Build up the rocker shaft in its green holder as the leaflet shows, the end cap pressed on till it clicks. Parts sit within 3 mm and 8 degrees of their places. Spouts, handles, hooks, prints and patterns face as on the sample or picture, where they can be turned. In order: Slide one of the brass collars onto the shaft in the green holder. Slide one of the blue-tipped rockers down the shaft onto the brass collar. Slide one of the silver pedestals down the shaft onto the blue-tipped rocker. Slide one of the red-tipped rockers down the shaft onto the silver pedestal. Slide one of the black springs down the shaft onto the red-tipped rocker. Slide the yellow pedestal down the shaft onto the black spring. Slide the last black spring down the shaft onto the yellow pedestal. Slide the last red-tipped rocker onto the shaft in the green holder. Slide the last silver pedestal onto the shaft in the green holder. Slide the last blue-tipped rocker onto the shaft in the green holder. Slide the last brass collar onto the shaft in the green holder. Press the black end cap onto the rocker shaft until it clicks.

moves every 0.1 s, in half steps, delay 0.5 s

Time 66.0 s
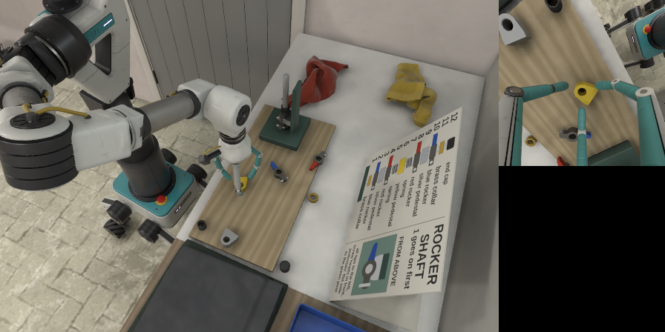C556 R483720386500600500496500600053t500467699i529517700m472517700e418607335

R502524501
R499520502
R499514502
hold
hold
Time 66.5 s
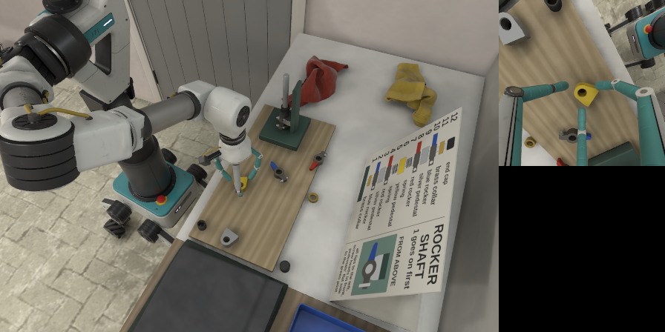C556 R484721386501600500496500600053t500467699i529517700m472517700e418608335

R500500503
Rt500502500i498499500m503498500
Rt500508500i493496500m507496500
Rt500501500i498499500m502499500
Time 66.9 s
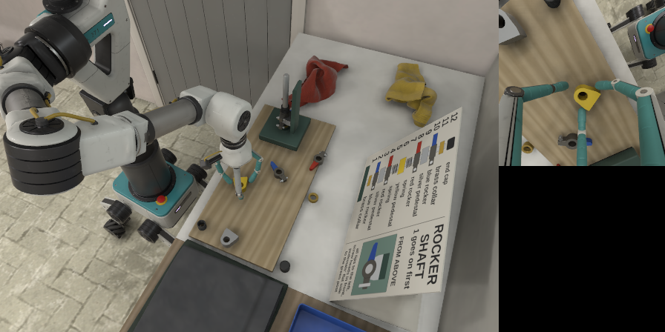C556 R484724386501600500496500600053t500467699i529517700m472517700e419610335

Rt500505499i493496498m507496498
Rt500509498i487493496m513493496
Rt500514497i482490495m518490495
hold
hold
